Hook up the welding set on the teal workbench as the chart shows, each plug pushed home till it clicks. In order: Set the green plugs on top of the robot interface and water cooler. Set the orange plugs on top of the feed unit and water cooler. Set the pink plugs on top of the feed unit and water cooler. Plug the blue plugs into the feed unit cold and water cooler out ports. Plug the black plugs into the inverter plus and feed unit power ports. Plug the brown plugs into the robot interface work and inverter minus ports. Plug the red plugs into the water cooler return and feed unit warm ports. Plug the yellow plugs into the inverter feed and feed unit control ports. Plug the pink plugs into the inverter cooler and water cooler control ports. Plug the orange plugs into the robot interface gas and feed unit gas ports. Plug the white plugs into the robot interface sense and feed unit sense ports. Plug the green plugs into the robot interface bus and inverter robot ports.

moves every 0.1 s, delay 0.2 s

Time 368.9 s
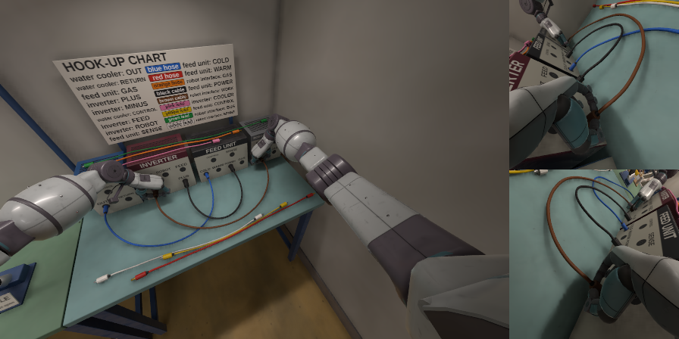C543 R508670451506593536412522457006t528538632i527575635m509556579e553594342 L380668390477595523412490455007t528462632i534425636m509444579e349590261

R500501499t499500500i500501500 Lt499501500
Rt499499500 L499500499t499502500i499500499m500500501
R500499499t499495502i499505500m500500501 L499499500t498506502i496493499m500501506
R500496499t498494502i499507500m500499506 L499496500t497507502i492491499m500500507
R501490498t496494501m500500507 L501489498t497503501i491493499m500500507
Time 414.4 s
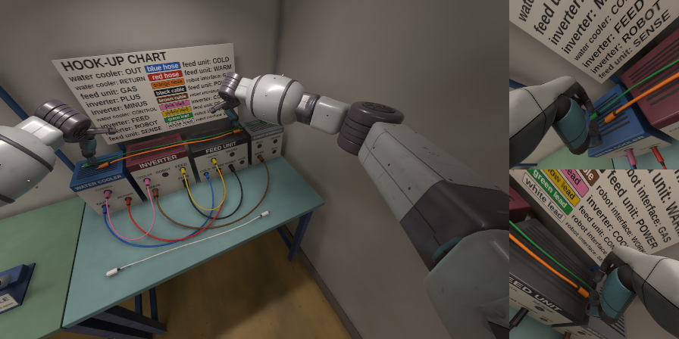C543 R474612452523595519455493589010t524536633i526580635m509554593e567558352 L341610387472596492555509417010t524464633i526420636m509446592e341574258

hold
hold
L500499500
hold
hold
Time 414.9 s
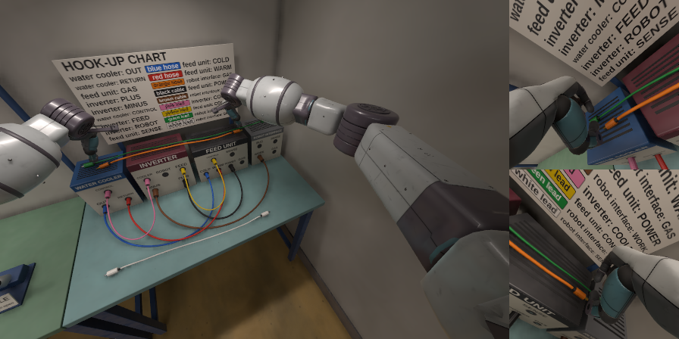C543 R476614457523595520456492589010t524536633i526580635m509554593e565559352 L340611391471595491555509417010t524464633i526420636m509446592e343575262

R500502500
L500501501
hold
R500501500
hold
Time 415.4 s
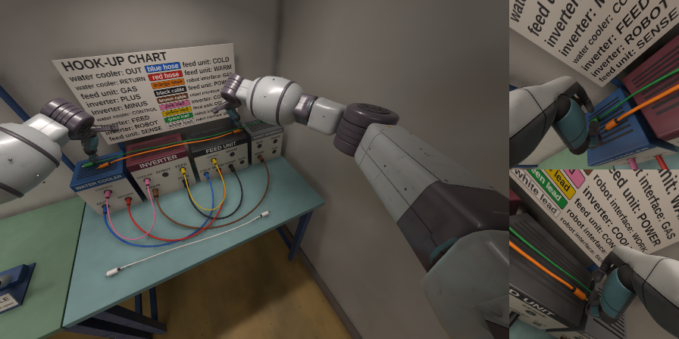C543 R476614457523595520456492589010t524536633i526580635m509554593e565559352 L340611392471595491555509417010t524464633i526420636m509446592e343575262

hold
Re499506499
R499499500e497519497
Re494529495
Re492531494
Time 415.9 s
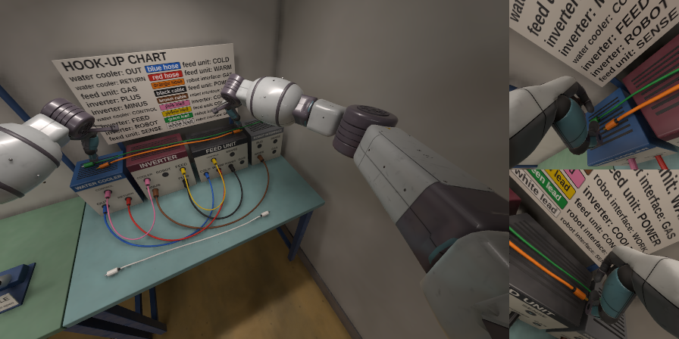C543 R476614457523595520456492589010t524536633i526580635m509554593e565560352 L340611392471595491555509417010t524464633i526420636m509446592e343575262

Re491530493
Re488530492
Re486530491
Re485528491
R500501500e483528490
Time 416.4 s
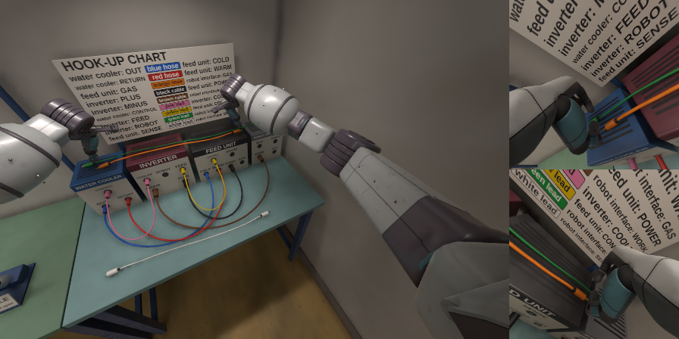C543 R476614457523595520456492589010t524536633i526580635m509554593e561576348 L340611392471595491555509417010t524464633i526420636m509446592e343575262

Re481527489
R500500500e479525489
Re477523489
Re475523488
Re474521488
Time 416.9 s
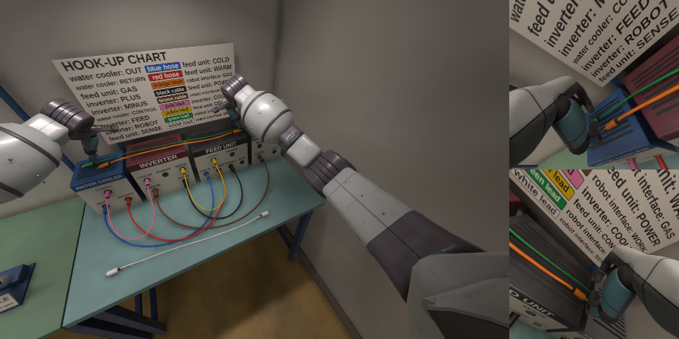C543 R476614457522595520455492589010t524536633i526580635m509554593e551591343 L340611392471595492555509417010t524464633i526420636m509446592e343575262

Re473518488
Re471516487
R500500500e469514487
Re469512487
Re471510488
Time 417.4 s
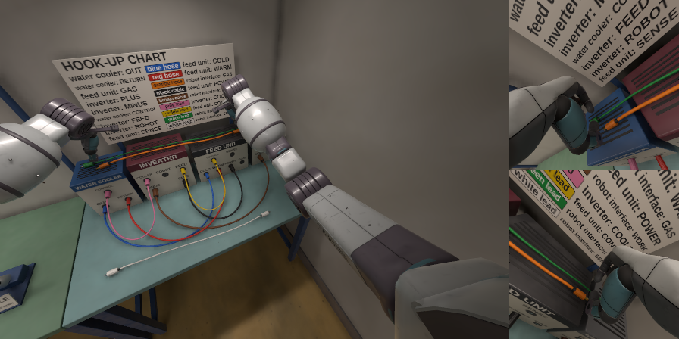C543 R476614457522595520455492589010t524536633i526580635m509554593e537601336 L340611392471595491555509417010t524464633i526420636m509446592e343575262

hold
hold
hold
R500500500
hold
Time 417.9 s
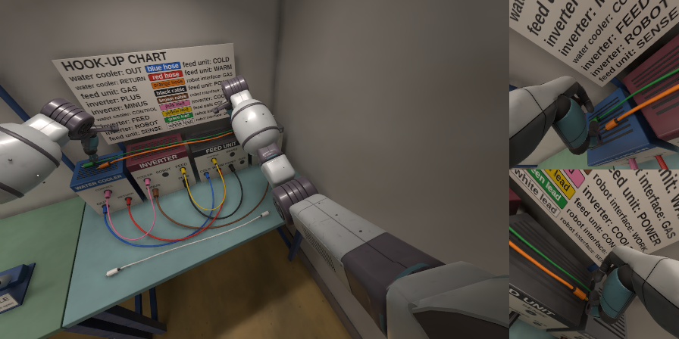C543 R476614457523595520455492589010t524536633i526580635m509554593e527605332 L340611392471595491555509417010t524464633i526420636m509446592e344575262

R498502500 L500502500
R496509498e504503499 L504509501500502500500
R495518497e512505499 L508517503500503500500
R496525497e517506500 L507524502500503500500
R498525499500499500500e517505500 L505524502500502500500
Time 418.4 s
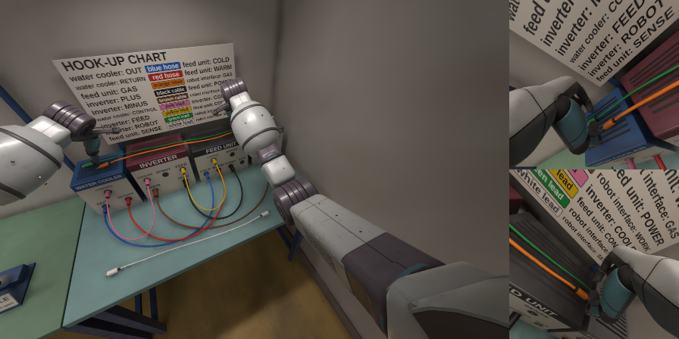C543 R475617456523595520455492589010t524536633i526580635m509554593e527606332 L341614392471595492554509416010t524464633i526420636m509446592e344575262

R499520500e514503500 L502521500
R500514500e511501500 L501515500500501500500
R500509500e509500501 L500510500
R500507500t500502500i500498500e508499501 L500507500t500498500i500502500
R500505501t500505500i501495500e504499501 L500505500t500495500i500505500
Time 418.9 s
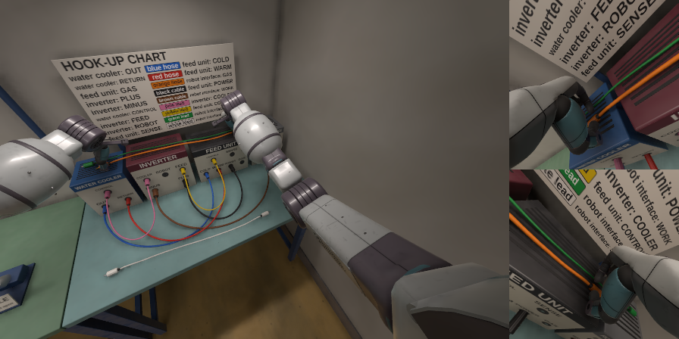C543 R474627456524595521455492589010t524536633i526580635m509554593e535608332 L342624393470595492551509415010t524464633i526420636m509446592e345579261

R499501502e501499501 Li500505500
Ri501495500 L500502500i501505500
R499502500t500502500i500495500 Lt500498500i501505500
Rt500499500i499500500 Lt500501500i500502500
Rt501506497i501494497m500500498 Lt501493497i501508496m500500499
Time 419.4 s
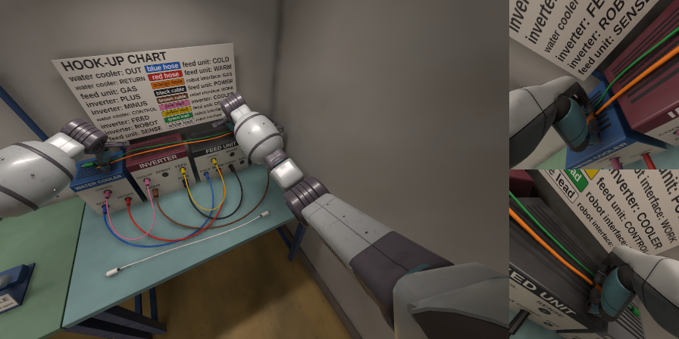C543 R474629456523595520455492589002t524541633i527574635m509554593e536607333 L343626393470595492551509415003t524459633i527426636m509446592e345580261

Rt502514493i503487492m500499496 L500501500t502484492i503516491m500500496
Rt503519490i504482489 Lt502479489i504520488
Ri503483490m500500496 Lt502480490m500500496
R500500500t502517492i503483491m500500496 Li504520488m500500496
Rt502513494i502486493m500500496 Lt503483492i503519489m500500496
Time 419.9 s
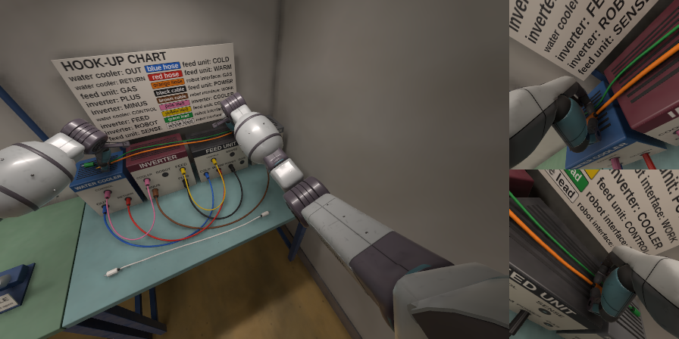C543 R474629456523595520455492589000t524543632i527572634m509554589e536607332 L343626392470595492551509415000t524457632i528428636m509446589e345580261

Rt501509497i497490495m500500496 Lt503486494i503516492m500500496
Ri497489495m500500496 Lt502490496i502512494m500500496
Ri501490495m500500496 Lt502491496i502511494m500500496
Ri502489495m500500496 Lm500500496
Rt503512495i503488494m500501497 Lm500499497
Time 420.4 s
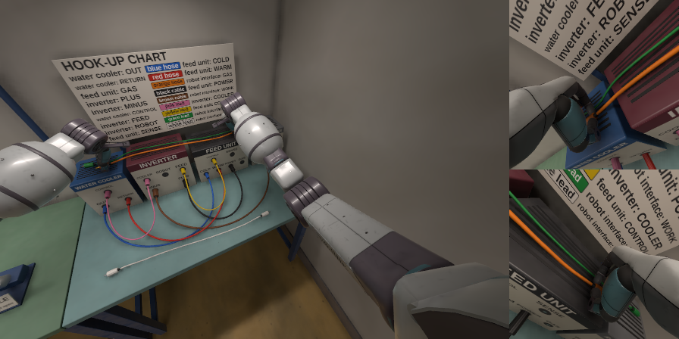C543 R474629456523595521455492589000t523543633i527572635m509554583e536607333 L343626393471595493551509415000t524457633i527428636m509446582e345580261

Rt503514493i503486492
Rt503516492i503484490m500502499
Rt503518491i502482489 Lt501489495i501512493m500499500
R500496500t504520490i504480488 L500497500i501513493
R500489500 L500492500i502513493
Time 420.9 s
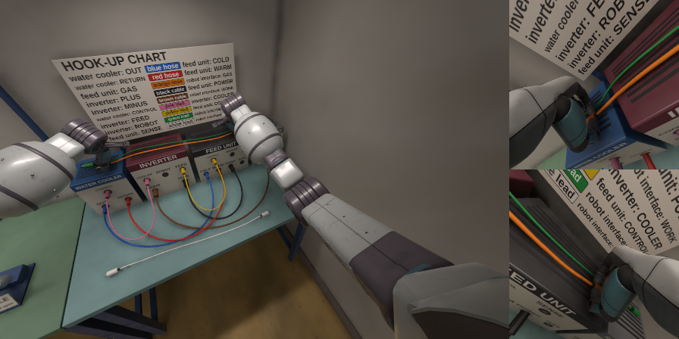C543 R474629456523595521455492589000t523543632i527572635m509556579e536607333 L343626393470595493551509415000t524457633i528428636m509445578e345580261

R500478499t504517491i503482489 L500484499t502488495e497491500
R501471496t503513494i503486492m500500498 L502478497e496489499
R508472485500499500500t503509496i502490494e520496504 L511479485500501500500e493491491
R517481469i501491495m500500499e541504500 L523484470e489494480
R524489460499499499500t503510496i502489494m500500501e545514493 L530488460499502500500t502487494i503515492e488495474
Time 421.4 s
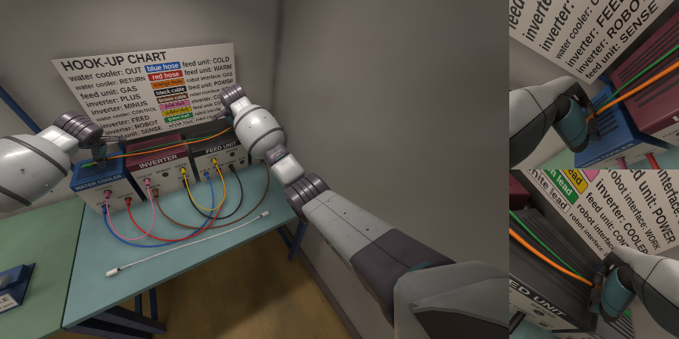C543 R474619454523595521454491589000t523543633i528571636m509556577e537605334 L344619391470595493551510415001t524457633i527428636m509444578e344577261

R525493457499498499500t502512494i502487493e537519487 L533490458t502484493i503517491e488495474
R524497458498496498500t503515493i503485491 L536497460499503500500t503482491i504518489e491496478
R524500461498494497500t503517492i503483490 L539500466499506500500t503480490i504520487
R525503469497492496500t504518490i503482488 L544503477498510500500t504479489i505521486
R526507477497490495500t504519490i500481487 L550506488497512500500
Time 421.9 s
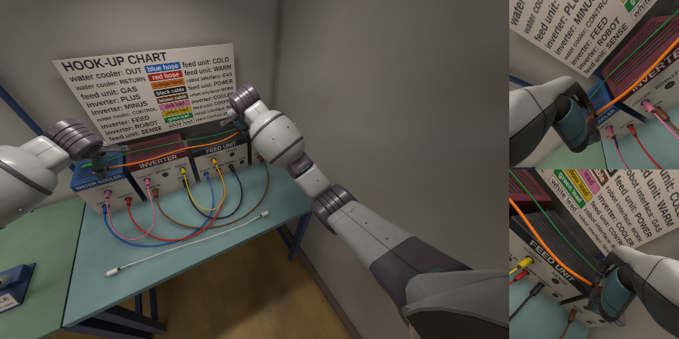C543 R486614434524594523449492586000t523543633i530571636m509556578e557613330 L360614371469595495546510412000t523457633i527428637m509444578e338575249

R526508484497488494500 L553508497497513500500
R526510489496488494500 L553511502497513500500e509510518
R525510492496488495500 L552511505497514500500t503482491i504520488e511510521
R524511493497488495500 L552511507498514500500t503485493i504517490m500500499e513512523
R523510495498487494500 L551510509498513500500t502489495i502513492e515513524
